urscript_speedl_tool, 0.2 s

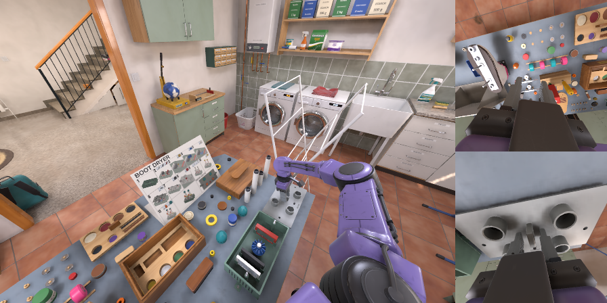R 312 704 542, 21 97 -15, 60 -1 80, 36. L -692 377 46, 0 100 0, 86 0 50, 38. Base. Camera 745, 0 59 80, 100 0 0

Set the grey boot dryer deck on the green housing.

speedl(in_tool([0.000, 0.000, 0.000, 0.00, 0.00, 0.00]), a=5) # right
rq_move(255) # right
speedl(in_tool([0.000, 0.000, 0.000, 0.00, 0.00, 0.00]), a=5) # left
rq_move(153) # left
set_base([0.000, 0.000, 0.00])
